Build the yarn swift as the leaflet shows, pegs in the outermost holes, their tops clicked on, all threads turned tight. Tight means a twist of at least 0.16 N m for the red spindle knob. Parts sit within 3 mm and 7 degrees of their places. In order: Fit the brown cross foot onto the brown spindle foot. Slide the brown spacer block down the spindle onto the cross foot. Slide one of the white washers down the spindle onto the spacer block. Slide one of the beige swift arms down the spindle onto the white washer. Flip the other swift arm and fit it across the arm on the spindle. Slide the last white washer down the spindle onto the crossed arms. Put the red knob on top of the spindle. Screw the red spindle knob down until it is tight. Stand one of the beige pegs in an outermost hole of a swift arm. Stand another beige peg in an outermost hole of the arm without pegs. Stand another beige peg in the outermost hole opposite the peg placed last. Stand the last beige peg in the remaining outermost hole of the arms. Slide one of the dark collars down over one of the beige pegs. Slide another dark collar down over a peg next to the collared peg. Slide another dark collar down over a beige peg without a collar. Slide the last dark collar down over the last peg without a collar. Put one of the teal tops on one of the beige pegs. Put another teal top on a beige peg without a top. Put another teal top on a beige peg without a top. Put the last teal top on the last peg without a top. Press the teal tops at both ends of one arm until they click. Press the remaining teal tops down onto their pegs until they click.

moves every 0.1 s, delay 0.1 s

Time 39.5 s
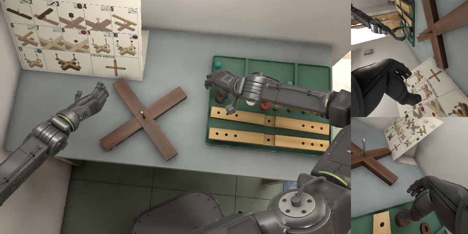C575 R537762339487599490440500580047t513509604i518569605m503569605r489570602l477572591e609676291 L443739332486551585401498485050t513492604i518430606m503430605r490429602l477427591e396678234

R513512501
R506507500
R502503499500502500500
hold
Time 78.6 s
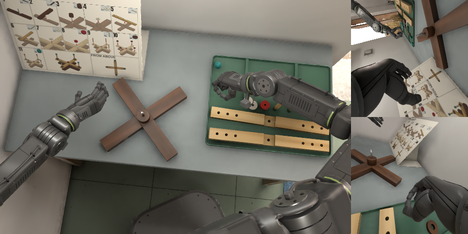C575 R539761337473593475432500573000t514531591i516543592m505537562r491533555l482533550e611684284 L443739332486551585401498485050t513492604i518430606m503430605r490429602l477427591e397678234

R538499512499500501500t499484501i498519499
R553499516496500504500t499488500
R563499520495500506500i499506500
R569498522494500507500
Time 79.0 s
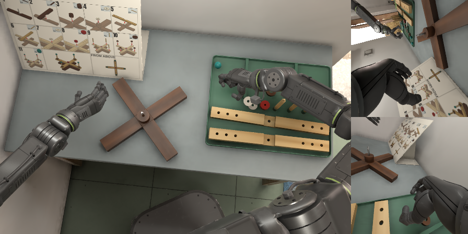C575 R548761340473593474432500573022t514515591i514564591m505537562r491533555l482533550e612683282 L443739332486551585401498485050t513492604i518430606m503430605r490429602l477427591e397678234

R570498522497500504500
R570497522501500500500
R569497521506500494500
R569497520510500489500
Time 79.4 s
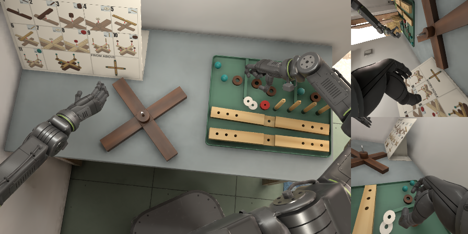C575 R570761347468590470432500573025t513513591i513565591m505537562r491533555l482533550e611686281 L443739332486551585401498485050t513492604i518430606m503430605r490429602l477427591e397678234

R569499520513500485500
R568500520514500484500e499494507
R557504517511500487500
R544509513508500490500
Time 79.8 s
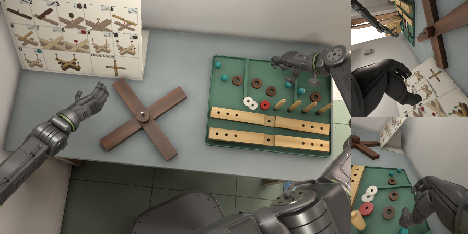C575 R591761354478596481432499573025t513513591i513565591m505537562r491533555l482533550e611685283 L443739332486551585401498485050t513492604i518430606m503430605r490429602l477427591e397678234

R526510508
R513508503
hold
hold
